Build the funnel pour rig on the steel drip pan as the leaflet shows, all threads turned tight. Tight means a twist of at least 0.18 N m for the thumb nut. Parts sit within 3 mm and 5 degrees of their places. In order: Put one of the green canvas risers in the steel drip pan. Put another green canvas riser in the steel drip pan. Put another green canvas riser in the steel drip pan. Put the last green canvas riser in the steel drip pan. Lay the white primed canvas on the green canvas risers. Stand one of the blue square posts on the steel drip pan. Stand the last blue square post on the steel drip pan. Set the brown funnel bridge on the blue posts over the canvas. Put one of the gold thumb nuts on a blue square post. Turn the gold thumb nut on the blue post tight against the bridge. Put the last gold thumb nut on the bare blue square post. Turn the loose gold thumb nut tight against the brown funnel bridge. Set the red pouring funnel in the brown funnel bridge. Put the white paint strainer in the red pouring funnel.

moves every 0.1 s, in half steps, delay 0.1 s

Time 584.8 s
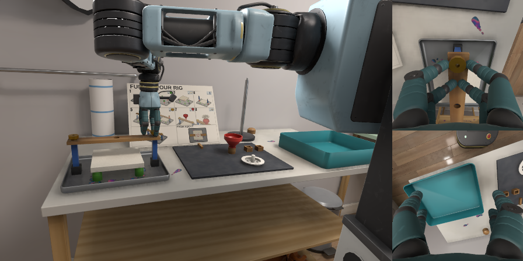C515 R640511463500600500400500497112t519434631i519566631m481566631r481434631e699468416 L461550430500600500557500418029t519523630i519477631m481489628r481510628e464484354

L517498484500374500500i500496500m500488503r500513503e504502489
L520496487500368500500t500501501i500499500m500490503r500511503e502506490
L522498490500366500500i500501500m500493502r500507502e501504493
L522498495500366500500r500504501e501502497
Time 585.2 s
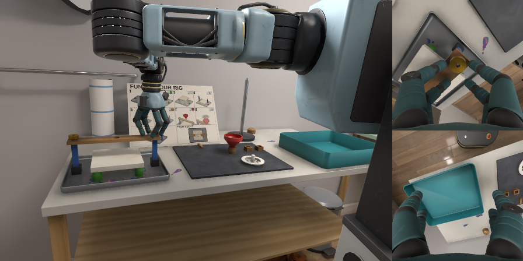C515 R640511463500600500400500497112t519434631i519566631m481566631r481434631e699468416 L463550428500600500597500475034t519525631i519475631m481478631r481522630e465485352

L522498499500368500500e499502503
L521498504500368500500
L520498506500368500500m500499500r500501500
L520498511500366500500
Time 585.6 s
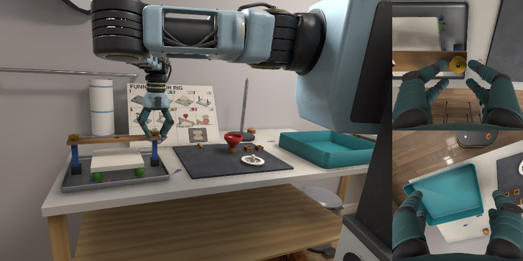C515 R640511463500600500400500497112t519434631i519566631m481566631r481434631e699468416 L467550429500600500585500553033t519525631i519475631m481476631r481524631e465485353

L515498513500366500500
L512498517500366500500
Re499500503 L508498518502368499500e496506521
L504500520500368500500
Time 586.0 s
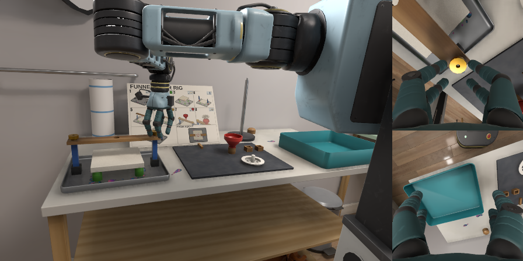C515 R640511463500600500400500497112t519434631i519566631m481566631r481434631e699468416 L469550432500600500518500598033t519525631i519475631m481476631r481524631e464484356

L500498520500368500500
L495498518500366500500
L492498517501366502500
L489498514501366502500
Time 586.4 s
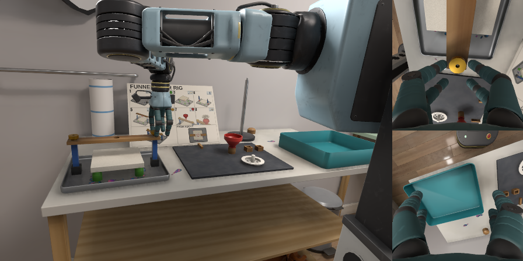C515 R640511463500600500400500497112t519434631i519566631m481566631r481434631e699468416 L468550436500600500432500573033t519525631i519475631m481476631r481524631e464484360

L484498509500368500500
L482498508500368500500
L481498502500368500500e502504504
L479498498500366500500e502506499
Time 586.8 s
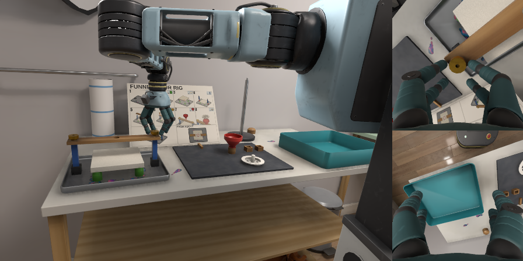C515 R640511463500600500400500497112t519434631i519566631m481566631r481434631e699468416 L465550437500600500401500511033t519525631i519475631m481476631r481524631e463484362

L480498494501366502500e500504496
L483498490500370500500e502502495
L486498489500388500500e501502493
L491498491500412500500
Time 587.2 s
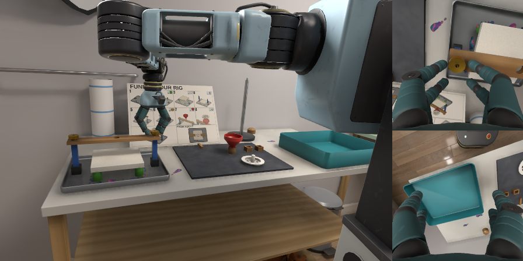C515 R640511463500600500400500497112t519434631i519566631m481566631r481434631e699469416 L462550436500600500422500437033t519525631i519475631m481476631r481524631e464485360

L495498493500446500500
hold
hold
hold
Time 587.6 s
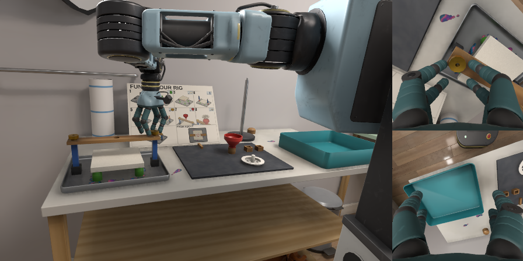C515 R640511463500600500400500497112t519434631i519566631m481566631r481434631e699469416 L461550436500600500439500420033t519525631i519475631m481476631r481524631e464485360

hold
L503498497501506502500t500494500i500510500m500505500r500496500
L504498498501512502500
L504498500500516500500t500494499i500505500m500505500r500496500
L503500501500516500500t500499499i500499500m500505500r500496500
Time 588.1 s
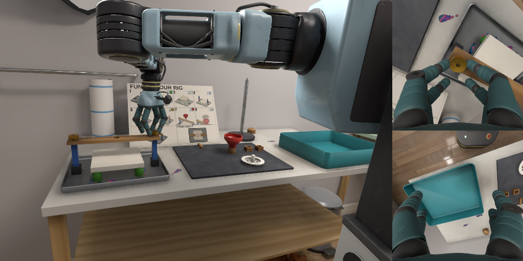C515 R640511463500600500400500497112t519434631i519566631m481566631r481434631e699469416 L461550436500600500435500424023t519520632i519481631m481480631r481521631e464485360

L503500501500516500500m500505500r500496500
L504498500500518500500r500496500
L507498501500534500500t500498500i500505499r500498500
L510498502500556500500t500495499i500510497m500506498r500494498
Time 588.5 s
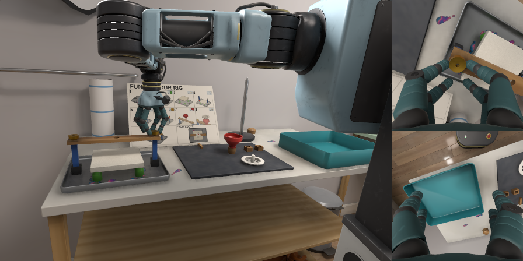C515 R640511463500600500400500497112t519434631i519566631m481566631r481434631e699469416 L461550436500600500426500433024t519520631i519479631m481484631r481517631e464484360

L513498505500586500500t500491497i500515495m500510495r500490496
L518498505500610500500m500510495r500490496
L521498502500624500500t499491497i500515495m500508497r500492497
L522498499500628500500m500504499r500496499
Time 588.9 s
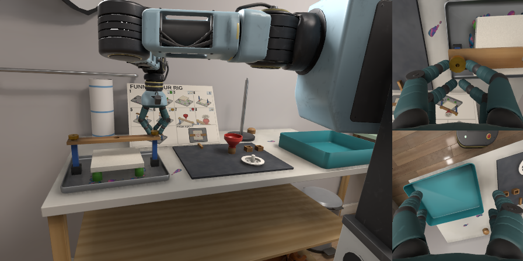C515 R640511463500600500400500497112t519434631i519566631m481566631r481434631e699469416 L464550437500600500400500498021t519519630i519481631m481494627r481508627e463484362

L522498495500628500500
L520498491502630499500e501504493
L519498487502630499500e503506488
L517496484500630500500e502504486
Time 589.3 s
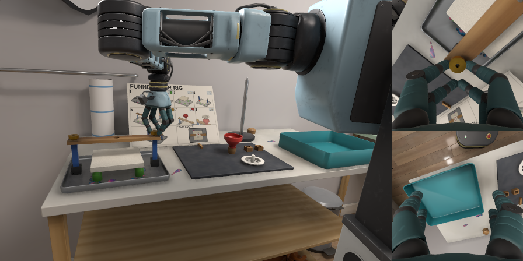C515 R640511463500600500400500497112t519434631i519566631m481566631r481434631e699469416 L467550436500600500422500563021t518519630i519481631m481494627r481508628e464484360

L513498481501628502500e502500486
L510498478500630500500e504502483
L506498478500630500500
L503498477500630500500
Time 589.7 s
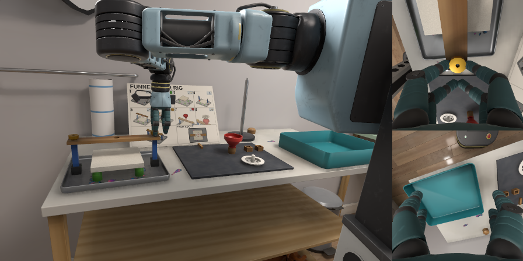C515 R640511463500600500400500497112t519434631i519566631m481566631r481434631e699469416 L469550433500600500491500600021t518519630i519481631m481494627r481508628e464485357

L497498477500628500500
L493498479500630500500
L489498481500630500500e505504487
L488496483500630500500e503506488
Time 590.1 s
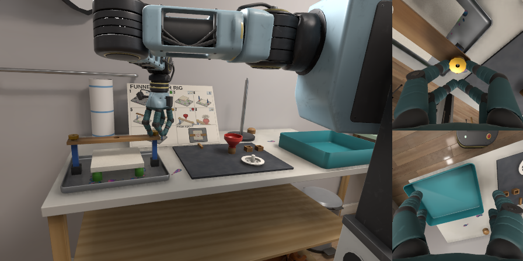C515 R640511463500600500400500497112t519434631i519566631m481566631r481434631e699469416 L468550430500600500565500576021t518519630i519481631m481494627r481508628e464484354

L485498487500630500500
L483498490500630500500
L481498495501630502500
L481496497501630502500
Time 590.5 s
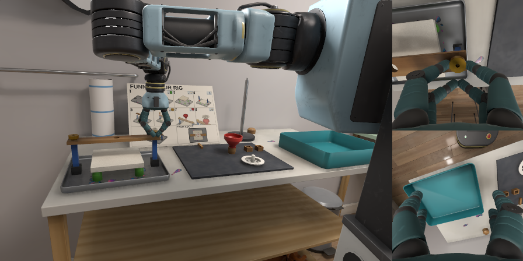C515 R640511463500600500400500497112t519434631i519566631m481566631r481434631e699469416 L464550428500600500600500496021t518519630i519481631m481494627r481508628e465484352

L481498502500628500500t501491498i499515495e501500506
L483498505500628500500i499515495e500508509
L485498511500630500500i498515495
L488498512500628500500t500491497i498515495
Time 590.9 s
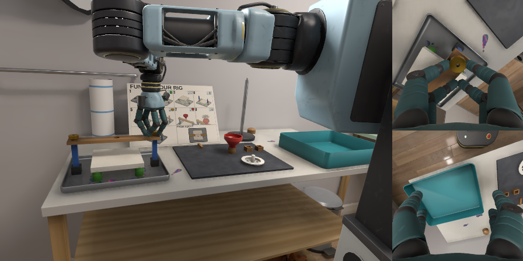C515 R640511463500600500400500497112t519434631i519566631m481566631r481434631e699469416 L461550429500600500574500433021t519519631i519481631m481494627r481508628e465485353

L490498513500610500500i498515495
L494498511500586500500i498515495
L498496505500552500500i498515495
Li499515495
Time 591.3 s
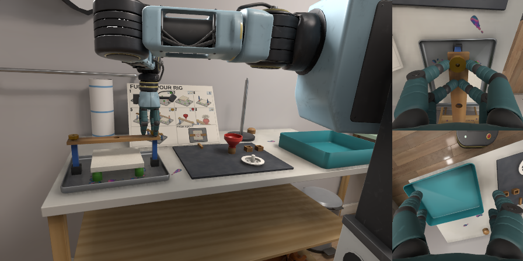C515 R640511463500600500400500497112t519434631i519566631m481566631r481434631e699469416 L460550432500600499527499404021t519519631i519481631m481494627r481508628e464484356

L502498499503508501500i499515495
Li499515494
Li499515494
L501496497500500500500i499515495
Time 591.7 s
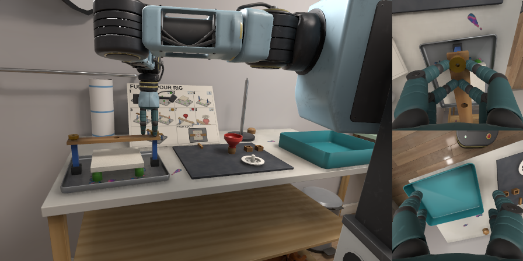C515 R640511463500600500400500497112t519434631i519566631m481566631r481434631e699469416 L460550432500600500523500403021t519519631i519481631m481494627r481508628e464484356

Li499515495
Li499515495
Li499515494
Li499515494
Li499515494
Li499515495
Li499515495
Li499515495
Li499515494
Li499515494
Li499515494
L503496497500496500500t500496499i499508498m500501500r500499500
L503496497500492500500t500499500i500499500m500501500r500501500
